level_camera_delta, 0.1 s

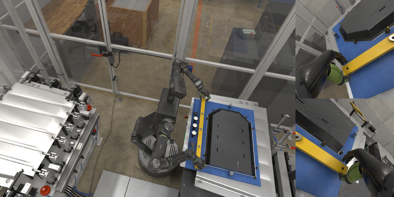R 459 1637 617, -2 100 0, 97 1 -23, 40, tips 15 20 124, 24 75 125, 6 76 125, -10 40 66, -22 39 59. L 627 1637 1309, 0 100 0, -97 0 23, 39, tips 15 -21 124, 23 -75 125, 6 -75 125, -10 -40 66, -21 -39 60. Base. Camera 1865, 2 78 62, 100 -3 0

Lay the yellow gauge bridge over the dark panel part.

R501511501500500500503t500497500i501501500m500500500r500500500l500500500 L499511501500500500505t500504500i500499500m500499500r499500500l501500500 B500500500
